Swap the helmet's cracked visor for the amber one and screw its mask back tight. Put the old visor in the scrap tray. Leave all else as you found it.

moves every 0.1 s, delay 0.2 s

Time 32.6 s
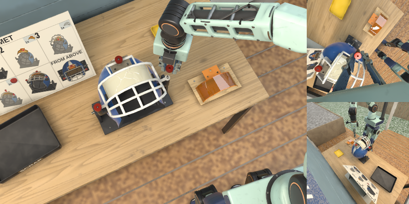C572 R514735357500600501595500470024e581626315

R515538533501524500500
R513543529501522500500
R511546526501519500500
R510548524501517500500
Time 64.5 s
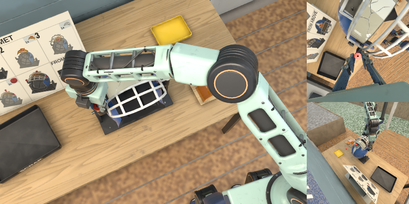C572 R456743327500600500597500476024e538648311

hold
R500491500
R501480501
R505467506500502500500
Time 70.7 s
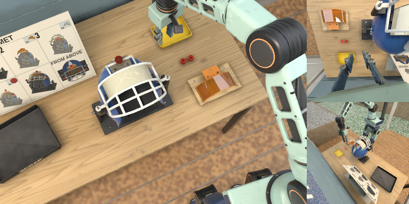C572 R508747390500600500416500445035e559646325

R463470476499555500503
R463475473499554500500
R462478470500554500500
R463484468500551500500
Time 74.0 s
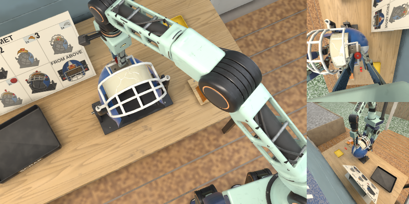C572 R473735364500600500432500573024e536645306

R501500499500439500500e510501511
R501500499500439500500
R501500499500440500500
R501500499500440500500
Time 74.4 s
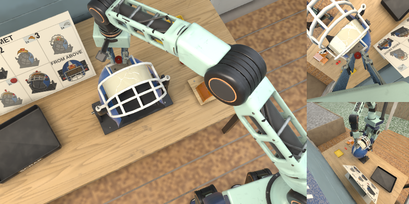C572 R472735364500600500400500492024e539646310

R501499499500441500500
R501499499500440500500
R502499499500439500500
R502499499500440500500
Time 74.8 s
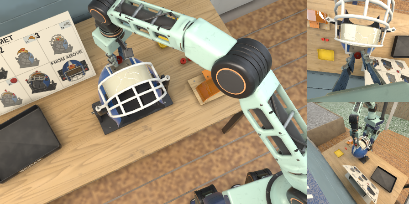C572 R472735364500600500443500418024e542646314

R502499499500439499500
R502499500500440499500
R502499500501440500500
R502499500500440500500
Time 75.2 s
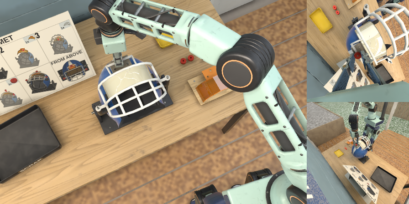C572 R472735364500600500528500404024e545648317

R501499500500444500500e507507509
R501499500500466500500
R501499500500487500500
hold
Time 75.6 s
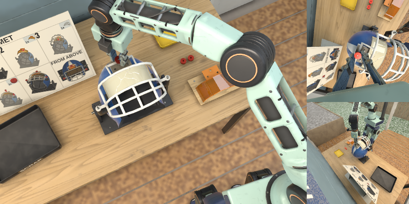C572 R472735363500600500592500460024e547651321

hold
R501499500500501500510
R501499500500506500507
R501499500500525500500
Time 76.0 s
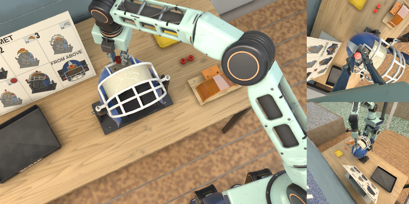C572 R472735363500600500596500471024e547651321

R500500500500544500500
R499500500500554500500
R500500500500555500500
R500500500500555500500
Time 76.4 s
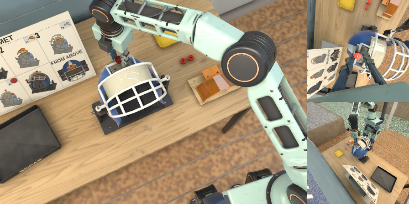C572 R473735363500600500580500440032e547650320

R500500500500555500500
R500500500500556500500
R500500500499556500500
R500500500499555500500
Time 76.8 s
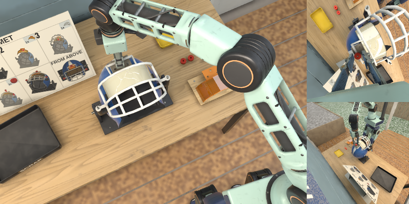C572 R473735363500600500509500400032e544647316

R500500500500555500500e495498495
R500500500500555500500
R500500500500555500500
R500500500500555500500
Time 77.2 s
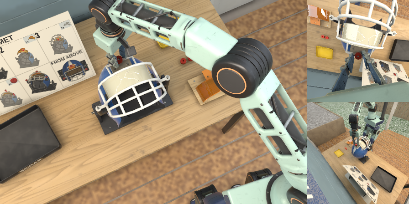C572 R473735363500600500425500434032e541646312

R500500500500555500500
R500500500499555500500
R500500500499556500500
R500500500500556500500
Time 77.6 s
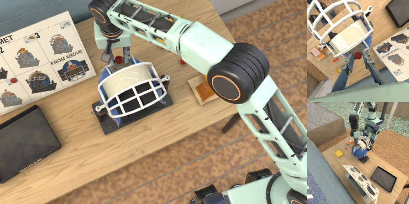C572 R473735363500600500400500500032e539645310

R500500500500555500500
R500500500500554500500
R500500500500555499500
R500500500500555499500
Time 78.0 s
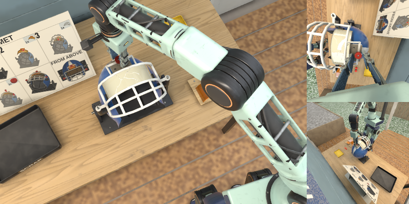C572 R473735363500600500433500575032e536645306

R500500500500555500500
R500501500500555500500
R500500500500552500468
R500500500500531500500
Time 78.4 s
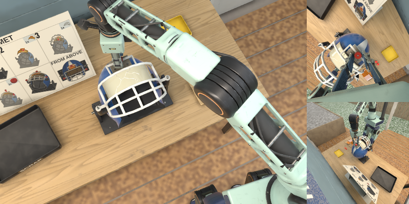C572 R473735363500600500509500600032e533645303

R500500500500505500500
R500500500500477500500
R500500500500455500500
R500500500500445500500e509498510
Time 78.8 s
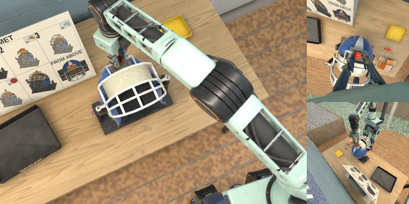C572 R473735363500600500549500587024e531646301

R500500500500443500500
R500500500500444500500
R500500499500444500500
R500500499500444500500
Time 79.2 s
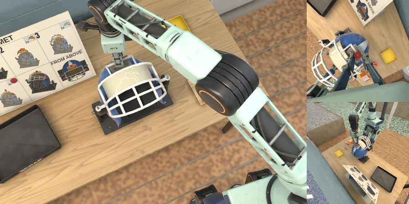C572 R473735364501600500471500596024e535645305

R500500499500444501500
R500500499500444501500
R501500499500444500500
R501500498500444500500
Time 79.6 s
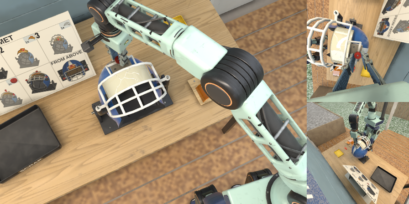C572 R473735364501600500414500552024e537645308

R501500498500443500500
R501500498499444500500
R501500499499444500500
R502500499499443500500
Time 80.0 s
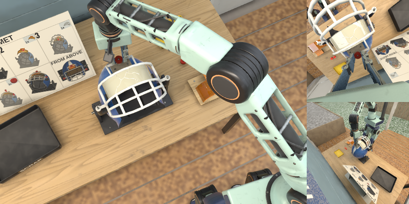C572 R472735364500600501405500470024e540645311

R502500499500444500500
R502500499500445500500e509504510
R502500499500444500500
R502500499500444499500
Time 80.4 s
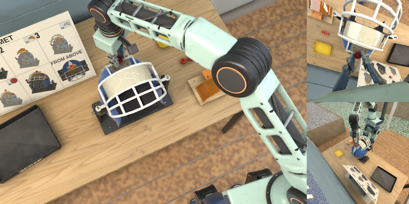C572 R472735364500600500459500409024e542646314

R502500499500444499500
R502500500500444500500
R502500500500444500500
R502500500501445500500
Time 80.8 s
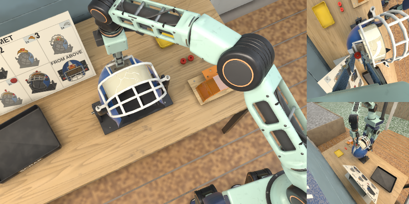C572 R472735363500600500541500409024e545649318

R502500500501444500500
R502500500501445500500
R501500501500448500500
R501500501500467500500
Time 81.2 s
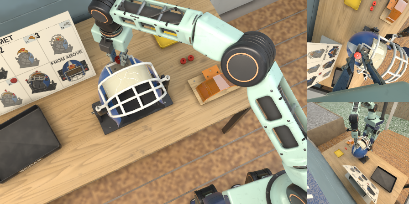C572 R472735363500600500595500470024e547651321

R501500501500488500500
hold
hold
R501500501500502500510
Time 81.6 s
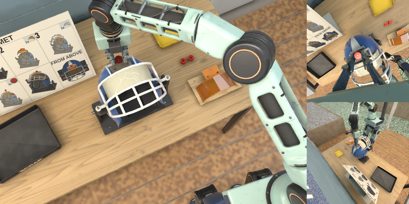C572 R472735363501600500598499520024e548652322

R501500501500506500508
R501500500500525500500
R499500499500545500500e499496496
R499500499500555500500
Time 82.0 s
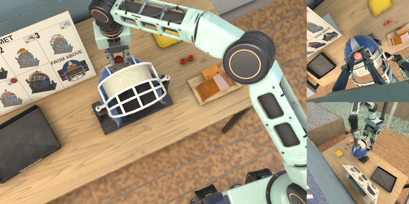C572 R473735364501600500599499517032e548652322

R500500500500556500500
R500500500500556500500
R500500500500555500500
R500500500499556500500
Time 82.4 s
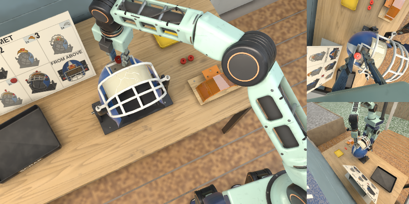C572 R473735364500600500583500445032e547650320

R500500500499556500500
R500500500500556500500
R500500500500556500500
R500500500500556500500
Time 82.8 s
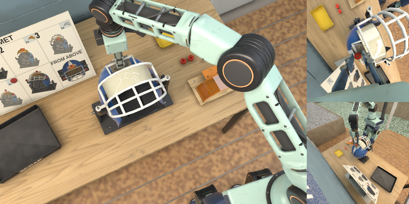C572 R473735364500600499515499401032e544648317

R500500500500556500500
R500500500499555500500e495499495
R500500500499556500500
R500500500500556499500
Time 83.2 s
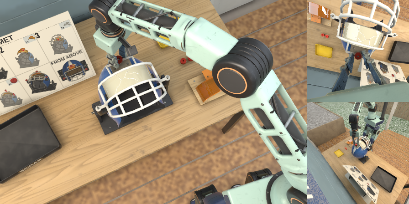C572 R473735363500600500436500424032e542646313

R500500500500555499500
R500500500500555500500
R500500500500556500500
R500500500500556500500
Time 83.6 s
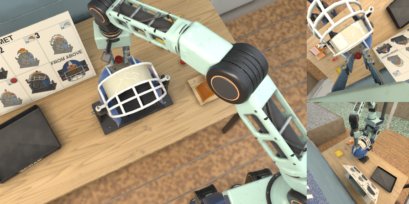C572 R473735363501600500400501497032e539645310

R500500500500556500500
R500500500500556500500
R500500500500557500500
R500501500500556500500
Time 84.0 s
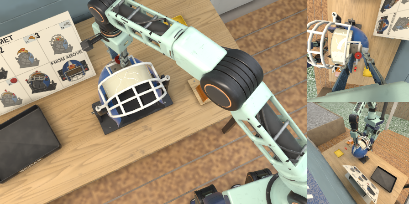C572 R473735364500600500431500572032e536645306

R500501500500555500500
R500500500500556500500e495500495
R500500500500552500468
R500500500500531500500
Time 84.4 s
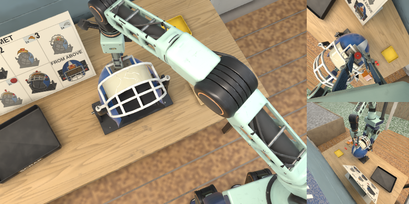C572 R473735364500600500509500600032e533645303

R500500500500506500500
R500500500500477500500
R500500500500455500500
R500500500500445500500
